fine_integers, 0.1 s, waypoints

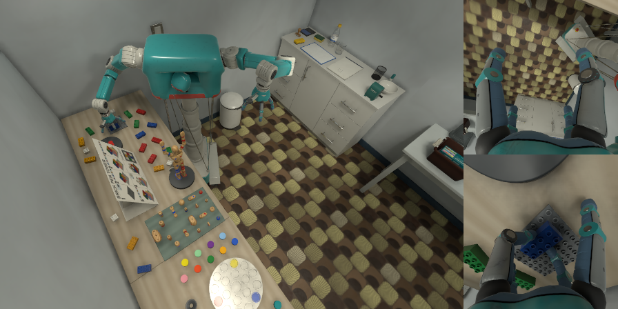R 84 -531 28, -1 2 -100, -85 -53 0, 25, tips 0 -18 122, 79 0 121, 0 20 122, -79 0 121. L 430 354 517, 0 0 -100, -1 -100 0, 126, tips 0 73 123, 73 0 123, 0 -73 123, -73 0 123. Base. Camera 1194 80 1321, -53 12 -84, 12 99 7
8391,-53085,2762,-27408,15093,340,2461,0,-1795,12183,7876,0,12088,0,2005,12191,-7876,0,12088,43038,35438,51671,31372,-235,-14,12610,0,7271,12313,7278,0,12309,0,-7277,12310,-7278,0,12309,0,0,0

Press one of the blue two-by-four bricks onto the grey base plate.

8338,-53149,1361,-27382,15103,390,1060,0,565,10711,7868,0,12094,0,-1410,9739,-7868,0,12094,43078,35273,51735,31413,6,-13,12610,0,7273,12312,7281,0,12308,0,-7278,12309,-7280,0,12308,-94,5,-10
